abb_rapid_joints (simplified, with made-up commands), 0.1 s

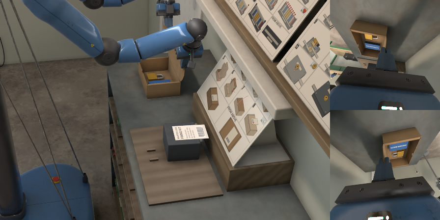R joints -2 35 71 29 -105 -81, 627 -96 163, -3 47 -88, -100 -1 3, 2. L joints 6 37 69 29 -108 -88, 630 167 163, -4 -47 -88, 100 -3 -3, 2. Torso joints 769. Base. Camera 160 -1668 1124, 20 79 -59, 97 -22 3
T_ROB_R: MoveAbsJ [-1.6,35.1,71.0,29.0,-105.2,-80.8], v10, fine, tool0;
T_ROB_R: g_MoveTo 2.2;
T_ROB_L: MoveAbsJ [5.7,36.5,68.6,29.0,-108.3,-88.5], v10, fine, tool0;
T_ROB_L: g_MoveTo 1.9;
Set_torso [769.5];
Set_base [0.0,0.0,0.0];

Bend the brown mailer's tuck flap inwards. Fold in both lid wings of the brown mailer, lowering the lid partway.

T_ROB_R: MoveAbsJ [-1.5,31.1,78.4,28.7,-104.0,-72.3], v300, fine, tool0;
T_ROB_R: g_MoveTo 0.0;
T_ROB_L: MoveAbsJ [5.5,32.0,76.7,29.3,-107.1,-79.2], v400, fine, tool0;
T_ROB_L: g_MoveTo 0.0;
